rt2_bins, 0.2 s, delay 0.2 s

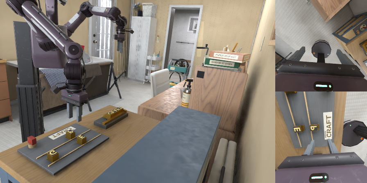R 228 -592 85, 0 1 -100, -72 69 1, 44. L 509 47 330, 0 0 -100, 0 -100 0, 110. Base. Camera 288 -1376 456, 25 92 -29, 97 -24 9

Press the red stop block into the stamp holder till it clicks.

0 95 107 128 128 128 128 152 128 128 128 128 128 128 0 128 128 128
